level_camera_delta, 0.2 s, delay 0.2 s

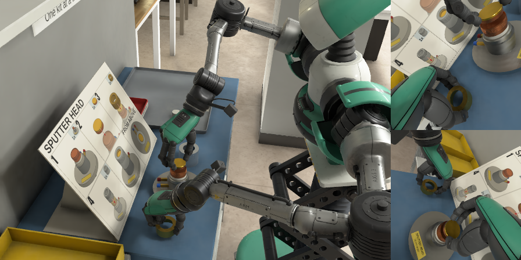R -21 683 815, -1 100 0, -76 -1 -65, 32, tips 15 24 124, 24 70 125, 6 70 125, -10 43 56, -22 42 51. L -47 761 663, 0 100 -1, 84 0 -54, 44, tips 16 -17 124, 23 -76 125, 7 -76 125, -10 -43 56, -22 -42 51. Base. Camera 1643, 2 58 81, 100 -3 0

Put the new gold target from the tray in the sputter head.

R498508500502500500485t501513498i499493499m500494498r500500500l501499500 L500500500500500500485t502471493i498515497m500513496r500501500l501500500 B500500500
